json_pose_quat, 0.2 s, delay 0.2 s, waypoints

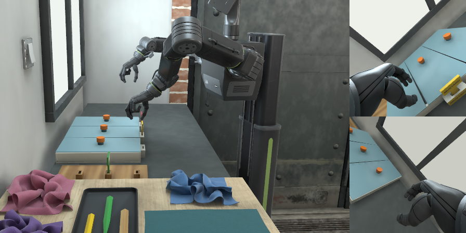R 410 -399 202, 0 1 -100, 99 10 0, 39, tips 13 13 104, 20 65 105, 6 66 105, -9 34 55, -18 33 50. L 448 37 127, 10 -4 -99, -98 18 -11, 28, tips 13 -19 104, 20 -60 105, 5 -60 105, -9 -34 55, -18 -33 50. Base. Camera 695 1467 501, -26 -93 -25, -96 26 3
{"right": {"position": [0.410, -0.399, 0.202], "rotation": [0.001, -0.670, -0.742, -0.003], "gripper": 0.039, "thumb": [0.013, 0.013, 0.104], "index": [0.020, 0.065, 0.105], "middle": [0.006, 0.066, 0.105], "ring": [-0.009, 0.034, 0.055], "little": [-0.018, 0.033, 0.050]}, "left": {"position": [0.448, 0.037, 0.127], "rotation": [0.024, -0.637, 0.769, -0.048], "gripper": 0.028, "thumb": [0.013, -0.019, 0.104], "index": [0.020, -0.060, 0.105], "middle": [0.005, -0.060, 0.105], "ring": [-0.009, -0.034, 0.055], "little": [-0.018, -0.033, 0.050]}, "base": [0.000, 0.000, 0.000]}

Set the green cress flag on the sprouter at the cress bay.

{"right": {"position": [0.410, -0.399, 0.203], "little": [-0.018, 0.033, 0.049]}, "left": {"position": [0.473, 0.089, 0.126], "rotation": [0.033, -0.638, 0.768, -0.039], "index": [0.021, -0.060, 0.105], "middle": [0.006, -0.060, 0.105], "ring": [-0.009, -0.033, 0.055], "little": [-0.018, -0.033, 0.049]}, "base": [0.000, 0.001, 0.000]}
